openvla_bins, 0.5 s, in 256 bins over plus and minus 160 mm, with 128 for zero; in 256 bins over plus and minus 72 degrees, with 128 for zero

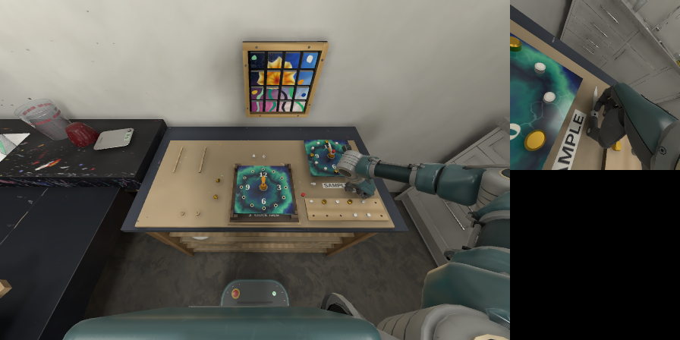R 421 93 726, -1 59 81, 99 9 -6, 4, tips 18 32 107, 18 59 108, 7 44 65, -10 42 58, -21 41 53. Base. Head 0 54. Camera 1454, 0 -59 -81

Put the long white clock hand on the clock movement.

128 125 124 128 128 128 0 128 128 128 128 128 128 128 128 128 128 128 128 128 128 128 128 128 128 128 128
